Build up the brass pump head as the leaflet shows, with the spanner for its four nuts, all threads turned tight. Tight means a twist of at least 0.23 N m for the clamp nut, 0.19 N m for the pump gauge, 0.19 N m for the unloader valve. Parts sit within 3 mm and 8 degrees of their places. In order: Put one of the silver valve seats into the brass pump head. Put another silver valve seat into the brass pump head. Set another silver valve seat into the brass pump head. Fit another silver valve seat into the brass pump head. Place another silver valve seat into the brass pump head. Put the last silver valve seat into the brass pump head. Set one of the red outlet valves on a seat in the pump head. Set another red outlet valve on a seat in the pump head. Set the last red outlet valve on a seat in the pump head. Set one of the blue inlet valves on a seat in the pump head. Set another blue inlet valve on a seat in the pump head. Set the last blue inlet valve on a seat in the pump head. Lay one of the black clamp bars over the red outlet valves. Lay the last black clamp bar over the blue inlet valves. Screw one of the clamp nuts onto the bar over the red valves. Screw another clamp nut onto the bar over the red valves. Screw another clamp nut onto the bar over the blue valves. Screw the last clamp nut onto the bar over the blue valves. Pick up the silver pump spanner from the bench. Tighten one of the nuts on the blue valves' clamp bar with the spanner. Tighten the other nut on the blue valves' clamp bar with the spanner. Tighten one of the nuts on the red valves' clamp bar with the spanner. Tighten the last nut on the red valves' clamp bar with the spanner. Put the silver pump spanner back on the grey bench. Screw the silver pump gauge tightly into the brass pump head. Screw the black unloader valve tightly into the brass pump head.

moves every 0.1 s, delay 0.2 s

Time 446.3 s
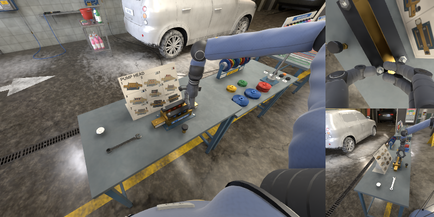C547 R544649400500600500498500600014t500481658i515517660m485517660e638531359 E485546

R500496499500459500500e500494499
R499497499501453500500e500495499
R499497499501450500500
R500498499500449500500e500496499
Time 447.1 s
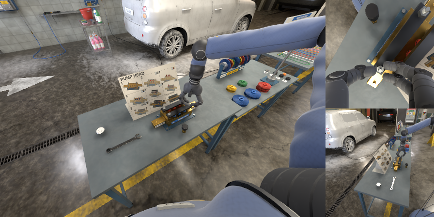C547 R545648400499600500407499537014t500481658i515517660m485518660e638527358 E485546

R499498499500449500500e497493500
R500499499500449500500
R499498499500450500500
R498498499500450500500e497495501
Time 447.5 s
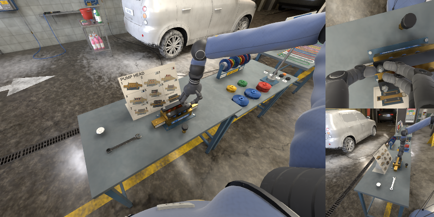C547 R545648401500600500406500465014t500481658i515517660m485518660e637524358 E485546

R498498499500449500500
R499498499501449500500e497493500
R499499499501450500500
R499499499501450500500e497494500
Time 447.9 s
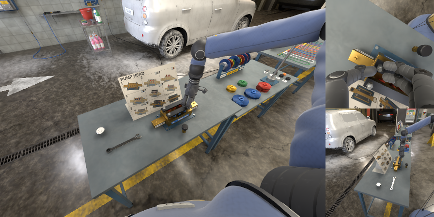C547 R545648401499600500453499412014t500481658i515517660m485518660e636521358 E485546

R498499499500449500500
R498498499500449499500
R499499498500449500500e495494501
R499499498501450500500
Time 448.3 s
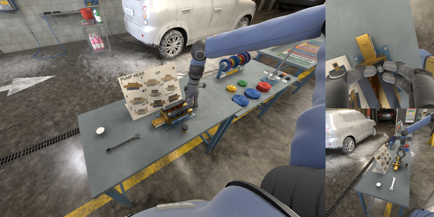C547 R544648401500600500524500403014t500481658i515517660m485518660e634518359 E485546

R499500498501452500500t500505500i500495500m500495500
R499500498500458500500e504512501
R499500499500468500500t500505500i500495500m500495500
R500500499500483500500t500504500i500495500m500495500
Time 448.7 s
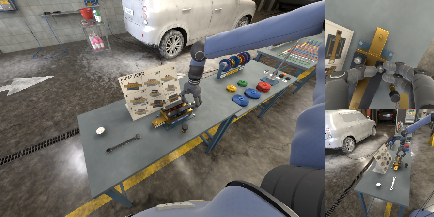C547 R544648401500600500581500441010t500483658i515516660m485516660e633515359 E485546

Rt500499500i500495500m500495500
Rt500498500i500495500m500495500
R500499498500505500500t500501499i500499499m500499499
R499499499500517500500t500504498i500499498m500499498
